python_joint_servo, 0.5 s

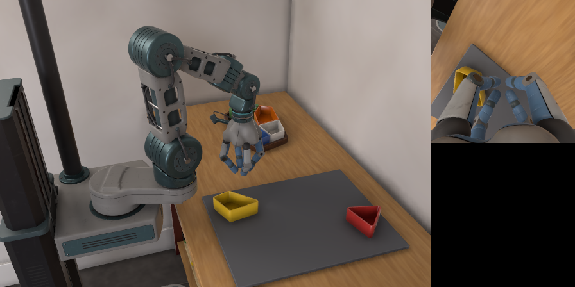R joints 17 -40 -11 140 1 53 25, 424 31 96, -2 -3 -100, 100 -6 -2, 21, tips 0 -20 157, 20 0 157, 0 20 157, -20 0 157. Torso joints 533. Base. Camera 108 -991 834, 20 83 -52, 97 -25 -4
arm.servo_j([0.305, -0.704, -0.199, 2.446, 0.024, 0.924, 0.435])
arm.gripper.move(0.021)
arm.move_thumb(0.000, -0.020, 0.157)
arm.move_index(0.020, 0.000, 0.157)
arm.move_middle(0.000, 0.020, 0.157)
arm.move_ring(-0.020, 0.000, 0.157)
torso.move(0.533)
base.move(0.000, 0.000, 0.000)

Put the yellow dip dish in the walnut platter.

arm.servo_j([0.630, -0.963, -0.187, 2.479, 0.043, 0.911, 0.301])
arm.move_index(0.020, 0.000, 0.158)
